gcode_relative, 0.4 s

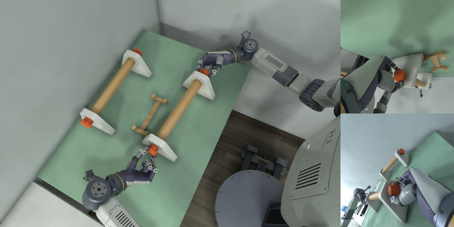R 505 -288 887, 5 100 -1, 100 -5 -8, 22, tips 14 19 125, 15 70 126, 6 44 73, -10 40 65, -21 39 58. L 529 103 888, -7 -100 0, 46 -3 89, 22, tips 15 -21 124, 15 -72 126, 6 -44 74, -10 -40 66, -21 -39 59. Base. Camera 330 239 1653, 25 -35 -90, -88 -48 -5

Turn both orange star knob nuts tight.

T1 G91 G1 X-0.3 Y0.8 Z-0.2 A3.7 B45.8 C1.4 S6.4
T1 M100 (thumb) 1.2 6.9 -2.3
T1 M100 (index) 1.4 -5.6 -2.7
T1 M100 (middle) 0.1 0.1 -2.4
T1 M100 (ring) 0.0 0.0 -2.3
T1 M100 (little) 0.0 0.7 -1.5
T2 G91 G1 X0.8 Y-1.2 Z-0.8 A-3.0 B-39.6 C0.9 S6.0
T2 M100 (thumb) 0.4 -10.6 -3.4
T2 M100 (index) 1.7 9.7 -3.4
T2 M100 (middle) 0.3 0.0 -2.8
T2 M100 (ring) 0.1 0.9 -3.6
T2 M100 (little) 0.6 0.0 -3.2
